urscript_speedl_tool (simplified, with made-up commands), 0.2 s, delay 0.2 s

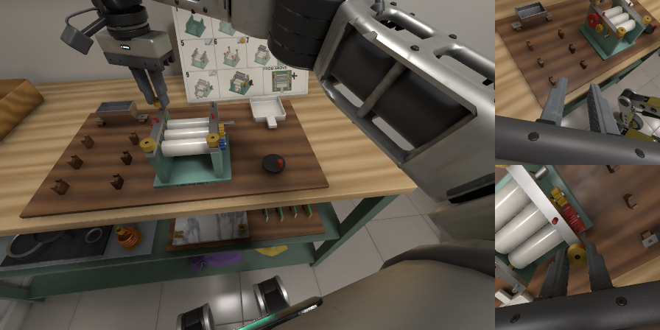R -193 223 372, 0 100 0, -96 0 28, 22. L -414 126 117, 46 64 62, 81 0 -59, 26. Base. Head -19 50. Camera 1165, 0 77 64, 100 0 0

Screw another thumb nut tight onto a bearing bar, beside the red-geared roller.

right: speedl(in_tool([0.002, 0.000, 0.002, 0.00, 0.00, 0.00]), a=5)
right: rq_move(255)
left: speedl(in_tool([0.000, 0.000, 0.000, 0.00, 0.00, 0.00]), a=5)
left: rq_move(194)
set_base([0.000, 0.000, 0.00])
set_head([0.00, 0.00])
